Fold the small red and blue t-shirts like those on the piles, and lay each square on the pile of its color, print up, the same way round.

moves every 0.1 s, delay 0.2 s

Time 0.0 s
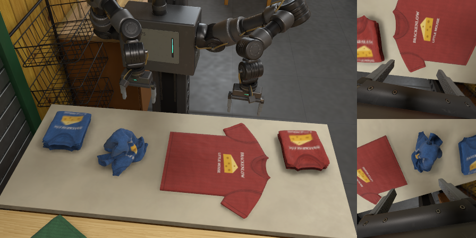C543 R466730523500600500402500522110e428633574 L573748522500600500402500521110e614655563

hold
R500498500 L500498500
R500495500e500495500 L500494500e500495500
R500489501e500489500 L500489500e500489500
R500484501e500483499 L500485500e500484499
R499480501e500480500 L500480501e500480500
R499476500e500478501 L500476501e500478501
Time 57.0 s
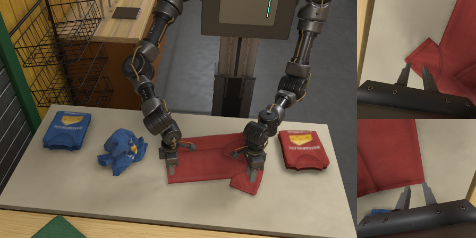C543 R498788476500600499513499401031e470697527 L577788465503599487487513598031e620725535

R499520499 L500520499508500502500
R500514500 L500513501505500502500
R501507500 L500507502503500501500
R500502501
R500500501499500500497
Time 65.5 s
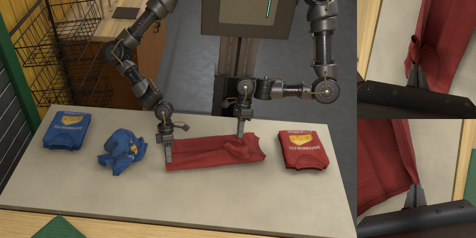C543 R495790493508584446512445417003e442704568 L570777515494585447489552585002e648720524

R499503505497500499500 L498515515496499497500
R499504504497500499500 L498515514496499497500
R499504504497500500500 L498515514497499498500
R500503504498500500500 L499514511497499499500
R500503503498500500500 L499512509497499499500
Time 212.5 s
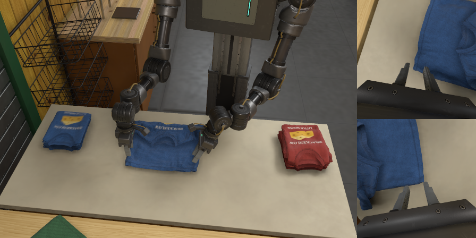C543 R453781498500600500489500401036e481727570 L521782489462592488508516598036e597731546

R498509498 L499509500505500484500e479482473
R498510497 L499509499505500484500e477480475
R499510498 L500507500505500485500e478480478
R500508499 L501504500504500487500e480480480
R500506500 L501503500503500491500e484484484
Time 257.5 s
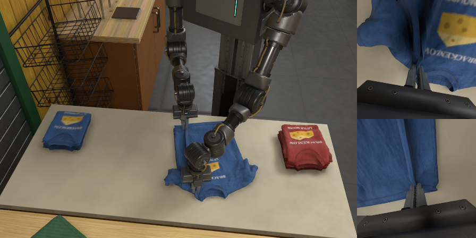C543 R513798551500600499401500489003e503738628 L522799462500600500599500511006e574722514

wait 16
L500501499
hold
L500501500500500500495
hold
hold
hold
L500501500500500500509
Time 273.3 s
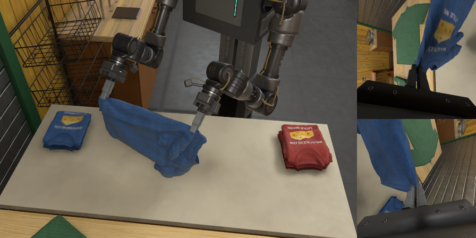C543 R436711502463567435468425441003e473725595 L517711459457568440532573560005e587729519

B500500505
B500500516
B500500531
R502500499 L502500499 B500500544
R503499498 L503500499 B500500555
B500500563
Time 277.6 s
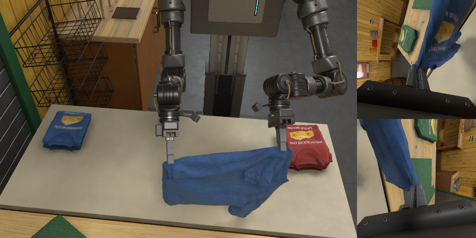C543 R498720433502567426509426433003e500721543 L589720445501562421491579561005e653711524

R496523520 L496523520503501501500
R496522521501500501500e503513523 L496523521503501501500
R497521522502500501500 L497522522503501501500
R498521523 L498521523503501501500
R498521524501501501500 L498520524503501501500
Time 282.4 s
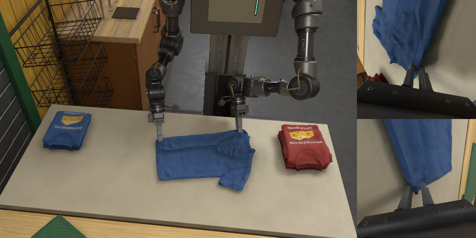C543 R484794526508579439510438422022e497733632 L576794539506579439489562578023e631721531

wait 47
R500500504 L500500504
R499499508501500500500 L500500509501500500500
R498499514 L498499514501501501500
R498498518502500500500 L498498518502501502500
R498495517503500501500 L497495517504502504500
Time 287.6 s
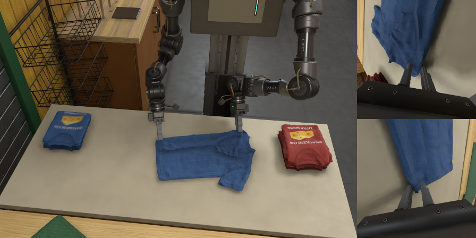C543 R484794530508579440510439421022e497731634 L575794542505579439489561579023e630722532

R498491512503500502500 L497492513507503506500
R499486507504501503500 L498487507509505508500
R499481502504502503500e503500500 L499482502509505509500
R500478498504501503500e502501496 L499478499508504508500
R500477497503501503500e498502495 L499476498508504507500
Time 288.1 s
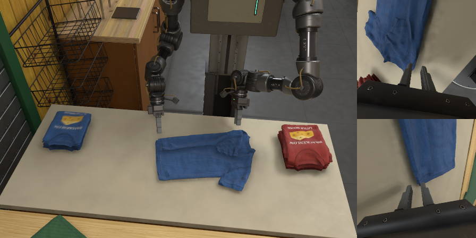C543 R483788535504583445511444418022e497730639 L574788548492586450488549586023e636718528

R500479498503501502500e494502495 L499479497506504506500e524489492
R501482498502501501500 L500482496505503506500
R501487498501501501500 L500487497503502504500
R501492498501500501500 L500491498502501502500
R500496499
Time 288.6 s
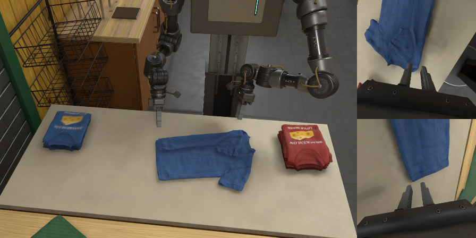C543 R483777534500586448512449415022e495730636 L574778547480589460489538592023e648714525

L500499500
R500500500
hold
hold
hold
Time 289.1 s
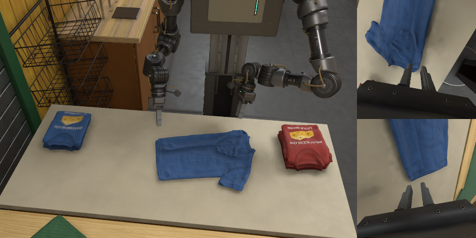C543 R483776534499586449512449415022e494731636 L574776546479590461489538592023e650714526

L501500500
hold
hold
R501499495501500500500 L500498493501500500500
R502497489502501501504 L500495485501500500504
R502496482504501503500 L499493476502499500500
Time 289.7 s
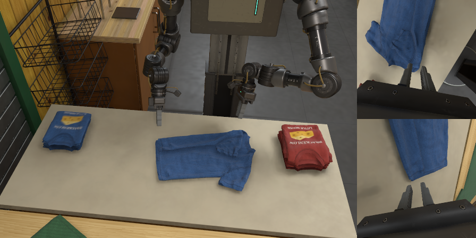C543 R484776533499586449512450414022e493731635 L574776545479590461489537592023e652715528

R503496478505501504505 L498492469502499500508
R503496475505501504500 L500494465501499499500
R503497475505502504500e486507469 L499493462500499499500e493528563
R501498473506502504504e476506466 L497494459501499499504e475527560
R501499471506501505500e475504460 L497495456501499499500e459523549
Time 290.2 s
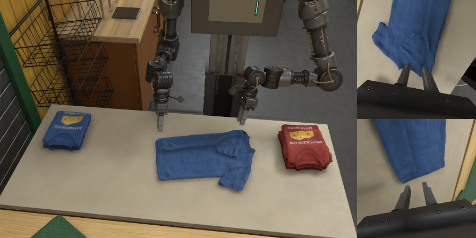C543 R485774522493590457513458410031e490736620 L574773529481591464488534593031e660729561

R501499469507501505504e480503455 L498497453501498499505e451516530
R502500469507502505500e489502453 L498498452502498499500e450510511
R503500476505502504500e495500463 L498499464502499499500e463504499
R501499488e498500482 L499499482e483501497
R501499498e501500497 Le496500499
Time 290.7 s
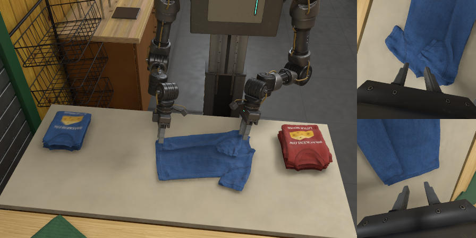C543 R486774506483593468513470406039e481737597 L573772507483593469486529595040e636738578

Re501500501 Le498500502
R501500498501500500503 L499499497e492501501
R501501485504500499500 L497501479503499499500e473500493
R502502473507500499500 L496503463507499497500e458498479
R502505469510500497500 L495505456509499496500
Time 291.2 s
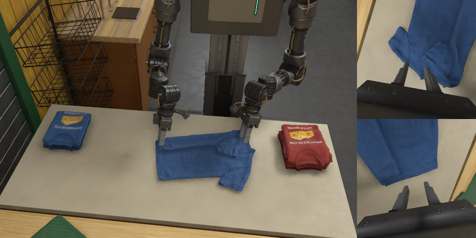C543 R486774504483594470513472405039e484737593 L573771503484594469486529595040e630738577

R502507469511500496500 L495507457510500496500
R504507471511499495500 L495508459511500496500
R504508472511499495500 L495510461511499495500
R503510472510499494500 L496513461511499495500
R502511473510500495500 L495515461510500495500
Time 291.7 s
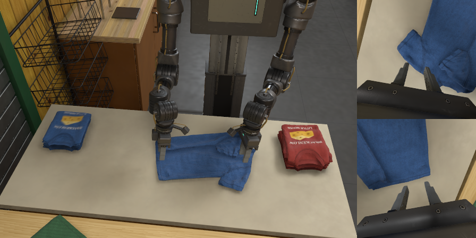C543 R488778487491599489513490401042e494734568 L570776480492599488487511599040e610732555

R502511476509500496500 L495514466509500496500
R501509480507500496500 L496512473507499497500
R500506487504500497500 L497509482505499498500
R501503493502500499500 L499505489503500499500
R501501497 L500502496
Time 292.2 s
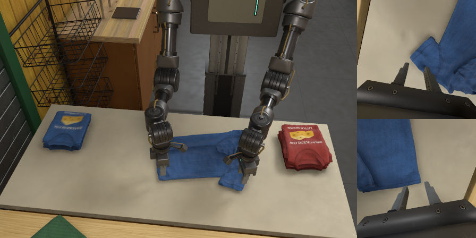C543 R489783475499600504513504401042e493725549 L567783464498600504486496599040e601717531

R500500499500500500500 L500501499500500500500
hold
hold
R500503500 L500503500
R500507500 L500507500
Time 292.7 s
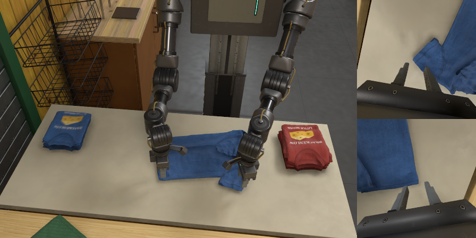C543 R489783474499600505513505401042e492724548 L567784462499600505486495599040e601714529

R500512500 L500511499
R499515500 L500514498
R499518500500499500500 L500517499500500499500
R499518499 L499518498
R500517499 L499517498
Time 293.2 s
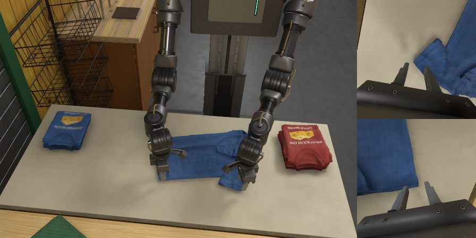C543 R488790474499600505513505401042e490723547 L568790462499600506486494599040e600712526

R500515500 L500514499
R500510501 L500510499
R500506500 L500506499
R500503500 L500503500
hold
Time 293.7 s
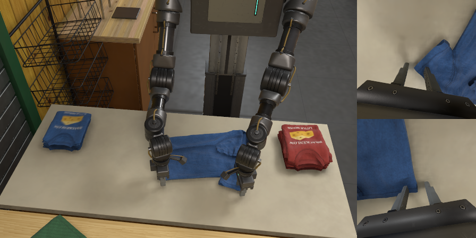C543 R488797474499600505514505401042e489722545 L567797461500600505486495599040e597704519

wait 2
R500500500
R500501500 L500501500
R500502500 L500502500
R500502500 L500502500
R500503500 L500503501
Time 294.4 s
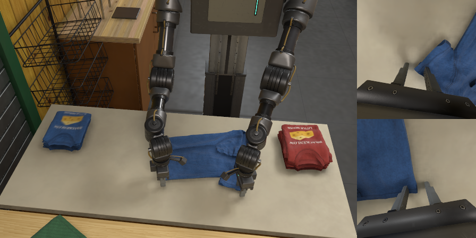C543 R488798474499600505514505401042e488722545 L567798461500600505486495599040e596702518

R500503501
R500502501 L501501500
R500503501 L501501500
hold
hold
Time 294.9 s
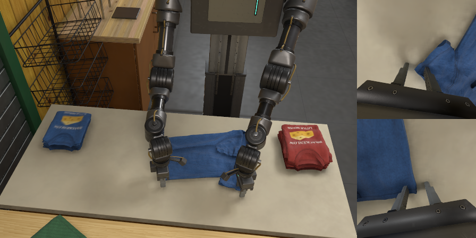C543 R488798474499600505514505401042e488721545 L567799462500600505486495599040e595699516

R500503502501500500496 L499500500500500500496e500505505
R500502503501500500491 L499501501500500500492
R500503504 L499501502
R499502504500500500495 L500500502500500500496
R499502504 L500500503
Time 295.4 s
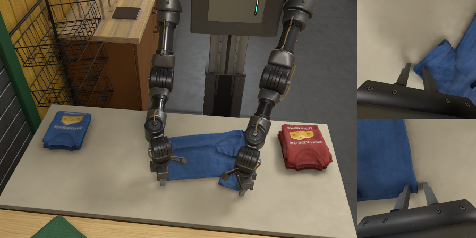C543 R488798475499600505514505401033e488722545 L567799462499600505486495599032e595701518

R500502504500500500496 L500500502500500500496
R500502504 L500500502
R500503503500500499495 L500501502500500500496
R500502504 L499500502
R500502504500500500495 L499500502500500500496
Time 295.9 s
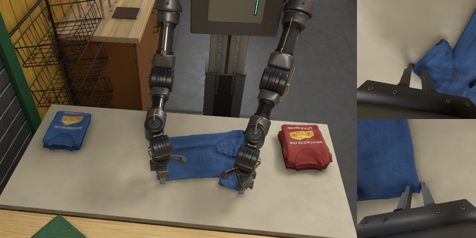C543 R488798476499600505514505401020e488723547 L567799463499600505486495599020e597706522

R500502504 L499500502
R500503503500500500496 L500500502500500500496
R499502503 L500500502
R500502503 L500501502
hold
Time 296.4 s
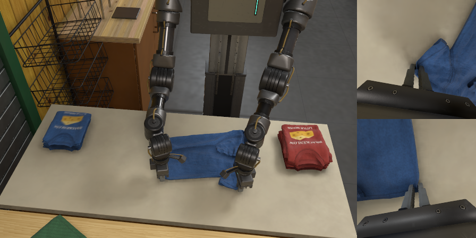C543 R488798477499600505514505401011e488724548 L567798465499600505487495599012e597709524

R500502502 L500500501
R500502502501500500494 L500500501500500500494
R500502502501500500494 L500500500500500500494
hold
hold
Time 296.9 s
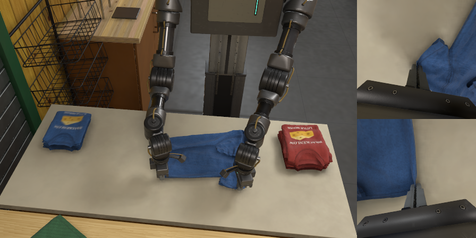C543 R488798478499600505514505401003e488724548 L567798465499600505486495599004e598710525

hold
hold
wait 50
R500501501 L500496500500500499500
R500499501 L499490501
R500496502 L499484503500500498500
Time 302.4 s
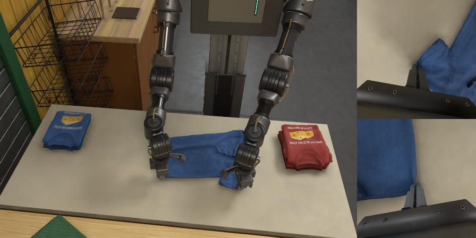C543 R488798478499600506514506401003e488724549 L567798465500600505486495599004e598710525

R500493502 L500479505501499498500
R500491503499500500500 L500475507501499498500
R500490503 L500475509501499497500
R500491504 L499475511498499498500
R500491504499500500500 L498476512495499499500
